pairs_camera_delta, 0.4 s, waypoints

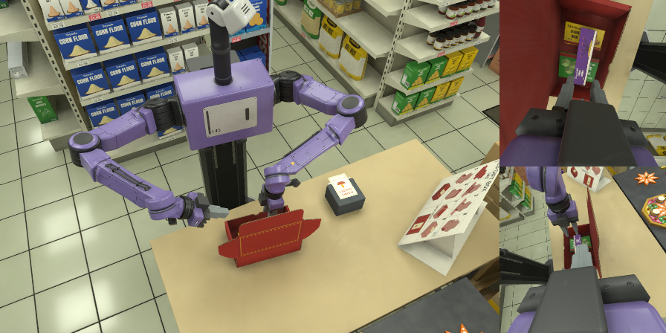R -82 144 1239, 79 17 59, 29 74 -61, 0. L 70 169 1432, -8 66 74, -29 -73 62, 34. Base. Camera 2181, -1 -64 -77

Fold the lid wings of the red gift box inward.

R: position x=+88 y=-3 z=-13 rotation rx=-0.2 ry=+0.4 rz=+0.1 grip=+3 | L: position x=+51 y=-81 z=-69 rotation rx=-5.2 ry=-14.7 rz=+12.2 grip=-25 | base forward=+0 left=+0 turn_left=+0.0
